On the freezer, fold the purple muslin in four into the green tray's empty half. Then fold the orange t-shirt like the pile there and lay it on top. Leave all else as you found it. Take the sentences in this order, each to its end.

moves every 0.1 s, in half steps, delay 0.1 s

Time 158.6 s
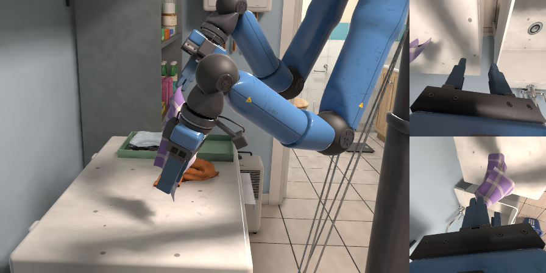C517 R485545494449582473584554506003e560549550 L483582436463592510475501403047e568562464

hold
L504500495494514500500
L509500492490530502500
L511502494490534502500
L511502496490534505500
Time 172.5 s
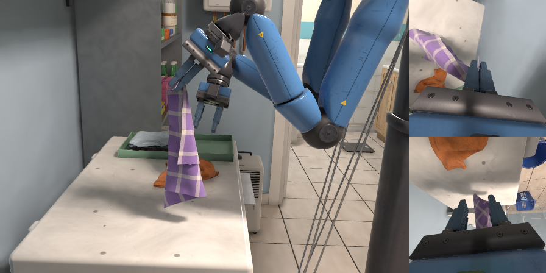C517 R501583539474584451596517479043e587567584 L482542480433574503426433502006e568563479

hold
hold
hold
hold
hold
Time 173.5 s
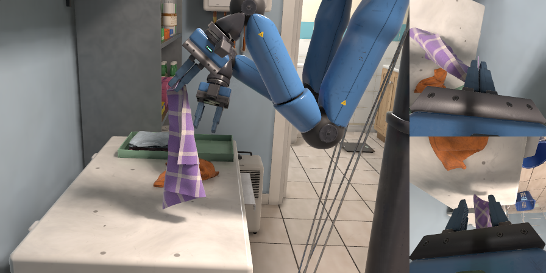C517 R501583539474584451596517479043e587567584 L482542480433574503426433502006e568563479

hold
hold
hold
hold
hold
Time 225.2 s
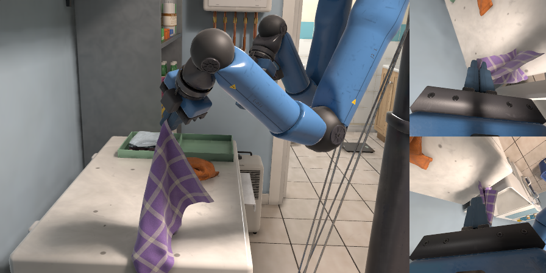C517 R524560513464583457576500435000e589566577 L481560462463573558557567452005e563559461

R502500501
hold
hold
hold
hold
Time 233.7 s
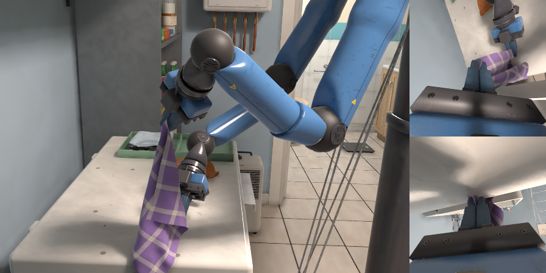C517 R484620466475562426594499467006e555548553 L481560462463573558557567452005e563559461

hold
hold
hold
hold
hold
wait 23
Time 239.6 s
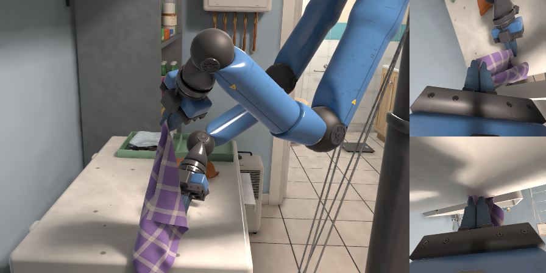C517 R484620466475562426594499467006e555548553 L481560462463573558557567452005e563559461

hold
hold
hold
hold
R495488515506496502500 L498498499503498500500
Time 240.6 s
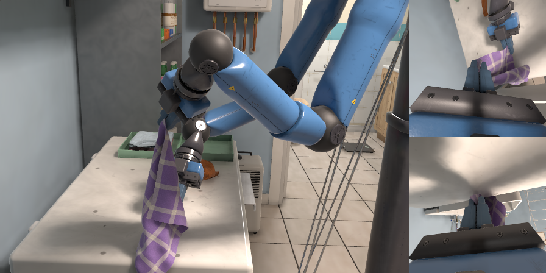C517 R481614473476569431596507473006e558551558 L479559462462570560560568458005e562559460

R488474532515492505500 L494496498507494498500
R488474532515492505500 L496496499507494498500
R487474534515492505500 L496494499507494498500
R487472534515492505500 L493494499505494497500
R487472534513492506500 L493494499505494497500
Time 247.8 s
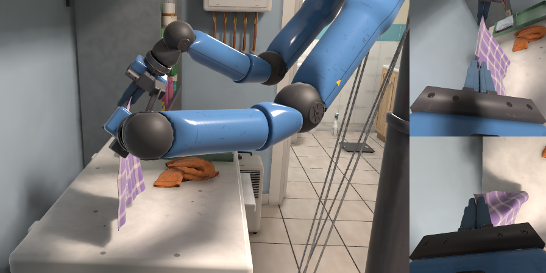C517 R448561512438576516578561515006e546538547 L458561456464523590576564514005e546544446

R500510506512506495500 L502508501501502498500
R502508507514506496500 L502508501503500500500
R502508507513506498500 L504510501503500500500
R502508504511508496500 L504510501503502497500
R502510504512508495500 L504508501
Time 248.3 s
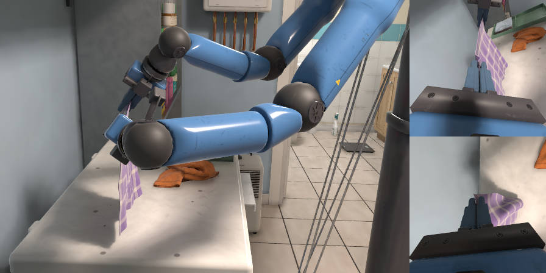C517 R448564513442576529581556516006e544533544 L458564456465521591576563514005e545544446

R502510504512506495500 L502508501501502498500
R500508506511506496500 L502510501
R500508506513506498500 L502508501503500500500
R503508505511506496500 L504508501503500500500
R502504504507504498500
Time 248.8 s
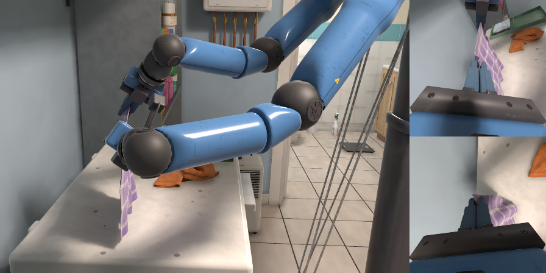C517 R448567515447574542584551517006e541527540 L459567457467519592577562515005e545543446

hold
hold
hold
hold
L500500500
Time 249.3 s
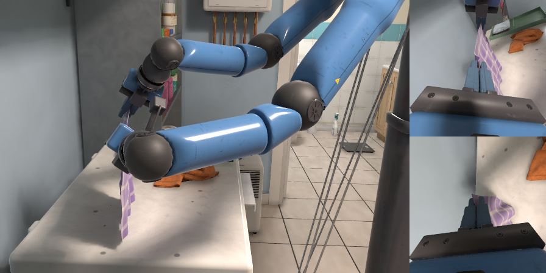C517 R448567515448573544585550517006e541526539 L459567457467519592577562515005e545543446

hold
hold
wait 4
R507506501500502500500 L507508501
R514514502 L511516502498500499500
R517518502 L514520502
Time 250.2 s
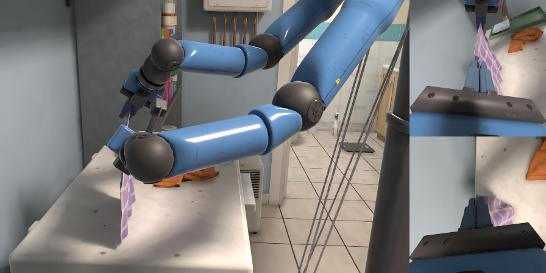C517 R449569515448573544585550516006e541526539 L460569457467520592577561515005e545544446

R520520501498502499500 L517520504
R527524505 L526524507496500502500
R536528507 L536528507495498503500
R542532510 L540532509496498505500
R542530510 L542532510496498505500
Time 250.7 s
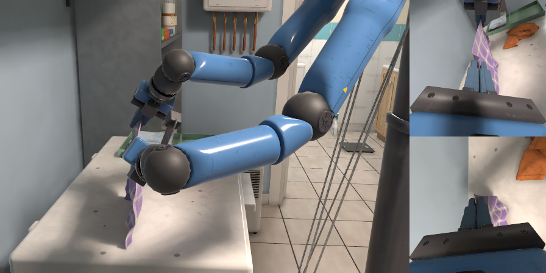C517 R457576516449574544585550515006e548536542 L468576458465522591576563514005e553551450

R542532507 L542534507493496505500
R542536507500500497500 L542536507492494506500
R540538509500498494500 L539536507492492506500
R539538510 L540538509492492506500
R540538509498500496500 L540538509491494508500
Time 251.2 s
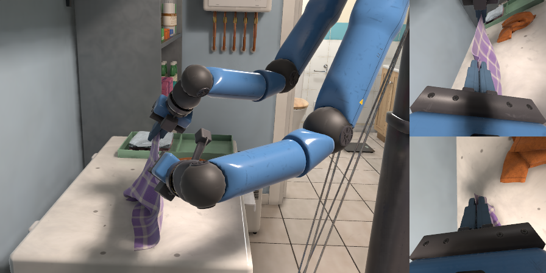C517 R467585518450575543586548516006e555544546 L478585460460526588572568513005e564558455

R540538509498500496500 L540536509492494509500
R540538509 L540536506492492509500
R540538509500500497500 L540538506491492508500
R539536507500500494500 L540538506491494508500
R539536507 L540536509489494506500
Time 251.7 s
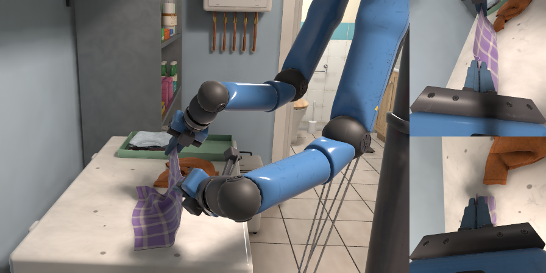C517 R480597520453577543588545516006e564552551 L490597462451529582565575512005e579565465

R533532508495502496500 L533532508482500506500
R526526507491506495500 L524526505475508505500
R522524506490508494500 L523522504471512506500
R520524504491508495500 L523524504471512506500
R522524506491508495500 L521524503469512505500
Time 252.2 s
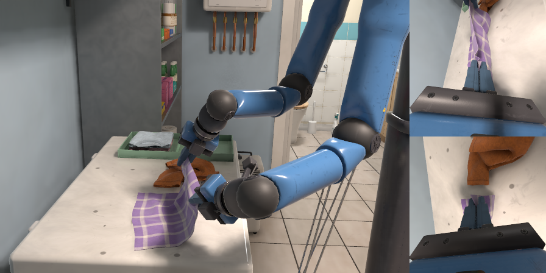C517 R487604522459582540591542508006e568555555 L498604464454544577560579490005e585566470

R523522504491508495500 L523522504469512505500
R523522504491510495500 L523522504469512505500
R522522506491510495500 L523524504469512505500
R522522506491508495500 L521522503471512506500
R523522504490508496500 L521522503472512505500
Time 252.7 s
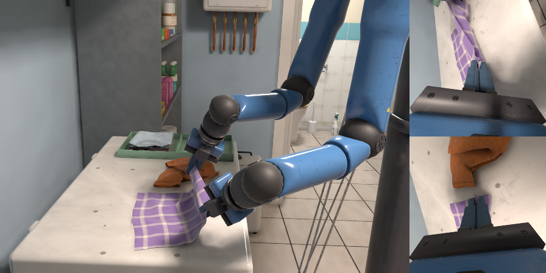C517 R493611523466587536593538497006e570557558 L504611465459563566553575461005e591567475

R520522504487508497500 L519520503476516503500
R516520506485506495500 L517520502482520503500
R513518503485506495500 L514518502486520501500
R513520503484506497500 L513518501484522500500
R512518505484506497500 L514518499484522500500
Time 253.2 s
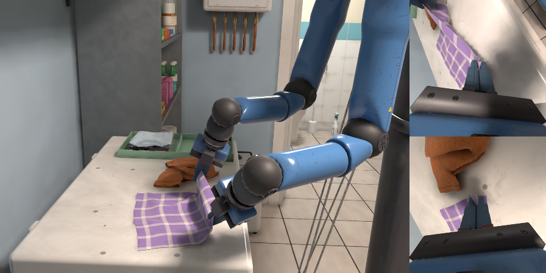C517 R498616523471592526593534486006e574560562 L508616466469573561542568440005e592567476

R513518506484508497500 L516518500486522501500
R515518505484508497500 L514518502486522501500
R516518506484506497500 L516518500484522500500
R513518506484506497500 L514518499483520501500
R512518505484506497500 L514518499484520500500
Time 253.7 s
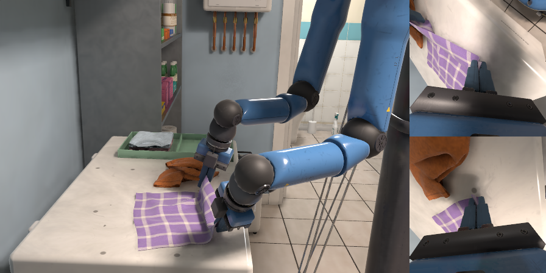C517 R502622524475596514593528476006e577562568 L512622467480581555527559424005e591567476

R507510504 L508510499490512499500
R502502504496502499500
hold
hold
hold
L500500497
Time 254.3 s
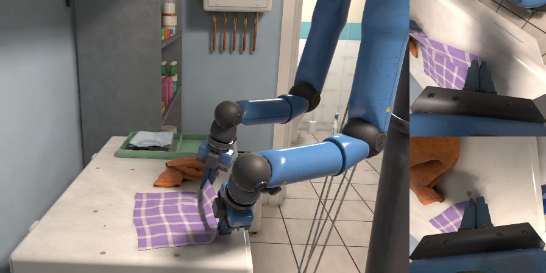C517 R503623525476597510593526473006e579563569 L513623467483583553522556420005e592567477

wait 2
R507500504 L507500498497502500500
R513500506 L515500498
R518500507 L518498500496502502500
R518498507502500501500 L518498500
R518500507 L518500500497502500500
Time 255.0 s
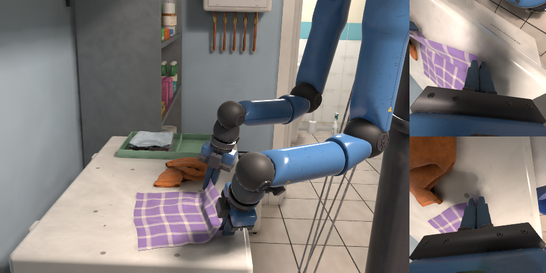C517 R506623525476597510593526473006e581564571 L516623467483584552520554419005e595568478

R515500507500500500516 L517500499496502499517
L510500498
hold
R500498503 L501500496
hold
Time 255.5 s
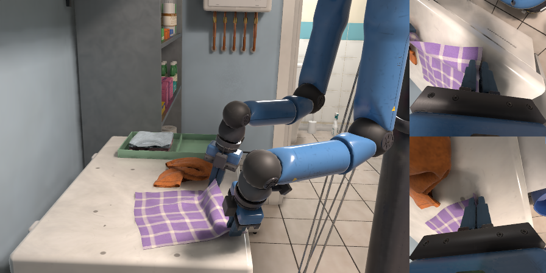C517 R508623526476597510593526473010e583565572 L519623467484585550519553417023e596568479

hold
hold
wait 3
R500498500502500501506 L501498498500500500505
R507494501 L504492490
R516490503 L506484481
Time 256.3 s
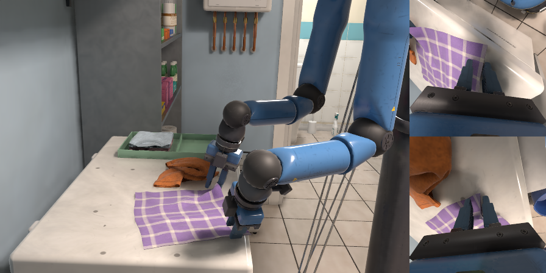C517 R508623526475596511593527473022e584565572 L519623466484585550520553417022e596568479

R519490503 L507482477
R517488502498500499520 L508480475499502502515
R513478503 L503472476489506501500
R510466504 L496462478480510499500
R507460501 L494456479477512499500
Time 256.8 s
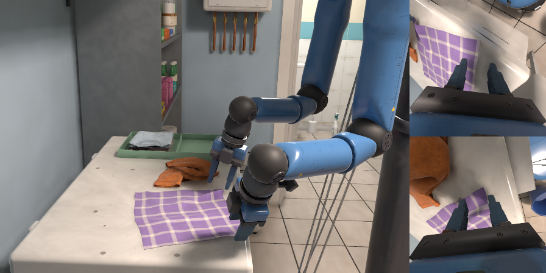C517 R513618527476597510593526473042e586566574 L520617460485588546517548414042e595568478

R504462501 L496460480479510497500
R503476500 L498476487487506499500
R502492501 L498492496
R500498500
hold
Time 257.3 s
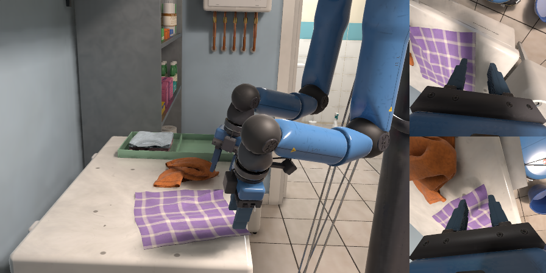C517 R514612527476597510593526473042e586566574 L520610457488593536512537408042e594568478

hold
hold
R490502499500496497509 L495502503494514500509
R481504497500492494500 L489504506490528502500
R477504499500490494500 L483506507490532502500
R477506499498490493500 L483506507490532502500
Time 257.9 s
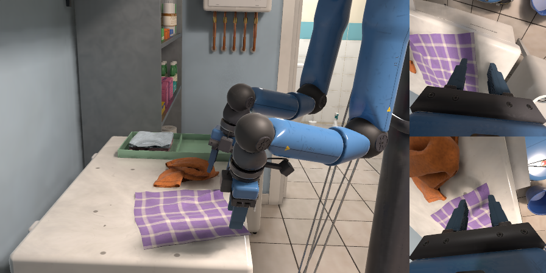C517 R511612527478597509594523477042e585565573 L518611458492594533499533406049e592568477

R479504497498492493500 L483504507489532504500
R479504497498492493500 L486504507489534504500
R479504497498490493500 L486504507489532504500
R480504499498490493500 L485506505490532505500
R480504499498490493500 L485506505490532502500
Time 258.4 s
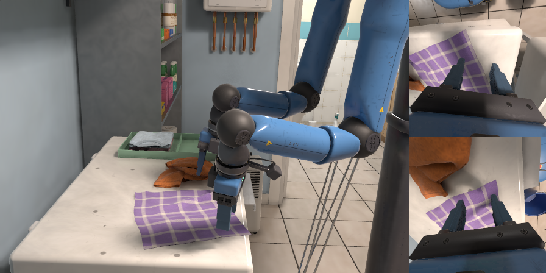C517 R504614526485599506598516486051e577563570 L513612459498597524465522409051e587567476

R479504497500492494500 L485504505490532502500
R479504497500492494500 L483504507489532504500
R479504497498490493500 L485506505489532504500
R479504497498490493500 L485506505490532502500
R480504499498492493500 L485504505492532503500
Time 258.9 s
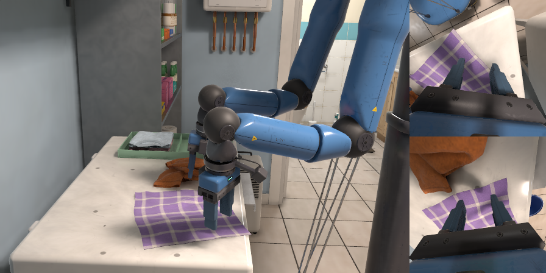C517 R498615526491600503599509494051e570560567 L509614461502599514438512422051e584567476

R479504497498492493500 L485504505490532505500
R479504497498490493500 L483504507489532504500
R479504497498490496500 L483504507489532504500
R479504497498492496500 L483504507489532504500
R480504499498492493500 L485506505490532502500
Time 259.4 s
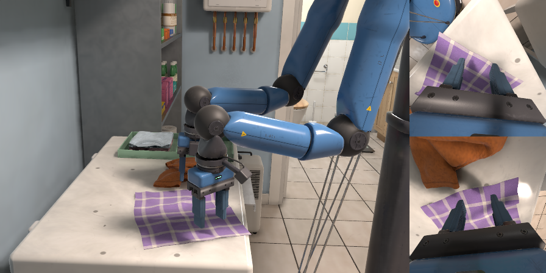C517 R493617525496600501600504502051e565557566 L505615463501600505419504442051e582566476

R480504499498490493500 L483506504492532503500
R482510500498492496500 L483512504495530503500
R483516498500494500500 L485520505497526500500
R486520498500494500500 L488524505500524500500
R486518498500494500500 L489524504500522500500
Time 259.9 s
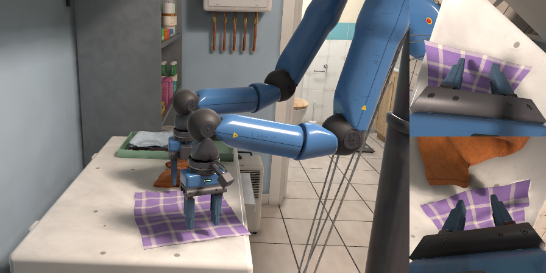C517 R487620524500600500599500510051e557553563 L500620464500600499405500468051e579566477

R490518499500496500500 L493522502500514500500
R496518499 L497518500
R500518500 L502516501
R503516500 L502516501
hold
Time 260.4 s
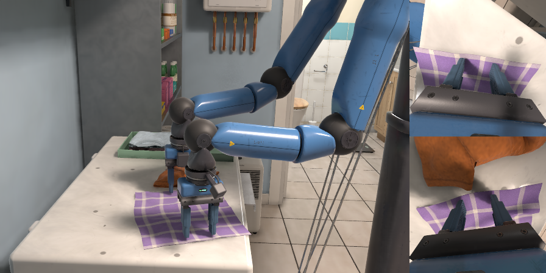C517 R486625524500600500599500512051e555551562 L499625464500600499403500474051e578566477

L501502498
hold
L500500500
R500500500
R500504500 L500502500
R500506500 L500504500
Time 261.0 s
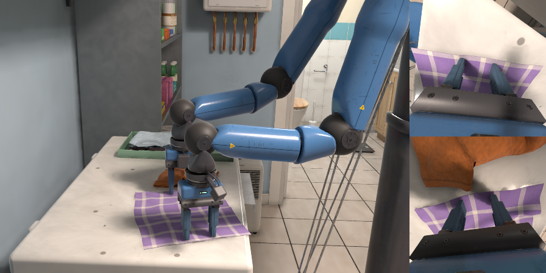C517 R486626524500600500599500512051e555551562 L499626464500600499403500474051e578566477

R500506500 L500506500
R502506501 L500506500
L500506500
R500508500
hold
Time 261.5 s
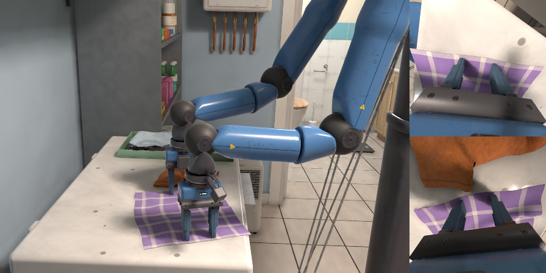C517 R486626524500600500599500512051e554551562 L499626464500600499403500474051e578566477

L500508500
hold
hold
R500508500500500500490 L500506500500500500490
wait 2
R500506500
hold
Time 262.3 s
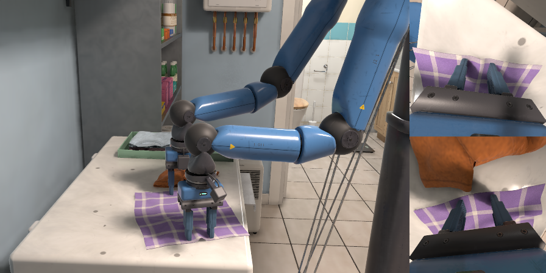C517 R486626524500600500599500512046e554551562 L499626464500600499403500474042e578566477

hold
R500508503500500500492 L500506500500500500492
hold
hold
L500508500
R500508500500500500492 L500508500500500500491
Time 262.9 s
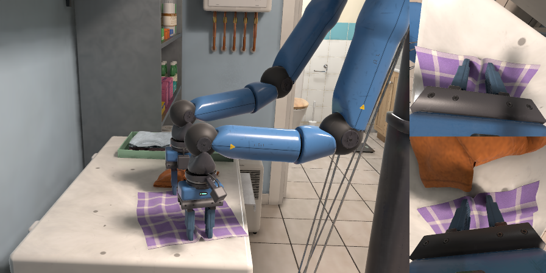C517 R486626524500600500599500512034e554551562 L499626464500600499403500474034e578566477

L500506500
R500508500500500500497
hold
R500508500500500500493 L500508500500500500492
hold
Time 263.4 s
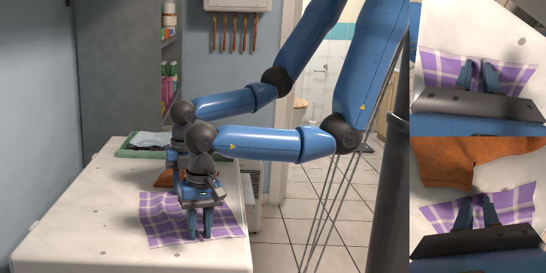C517 R486626524500600500599500512024e555551562 L499626464500600499403500474025e578566477

L500506500500500500497
hold
R500508503501500498491 L498506499500500500494
L500508500
hold
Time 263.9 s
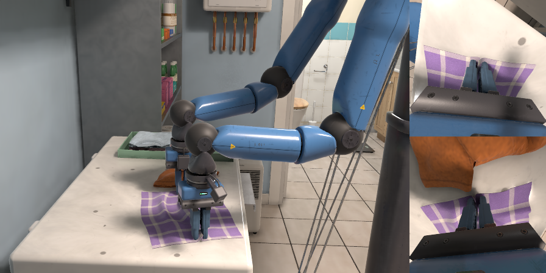C517 R486626524500600500599500512008e554551562 L499626464500600499403499474010e578566477

hold
L500506500501500498495
L500506500501500498495
R500506500
L500508500
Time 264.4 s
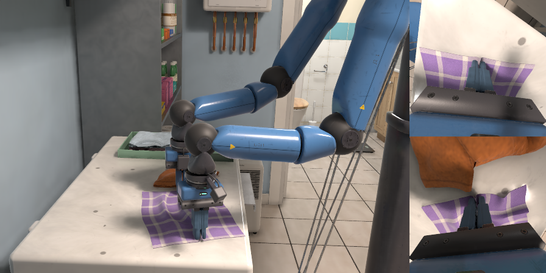C517 R486626524500600500599500512008e554551562 L499626464500600499403500474003e578566477

R500508500
hold
L500506500
hold
R502506501
L500508500
R500508500500500500495
hold
L500506500
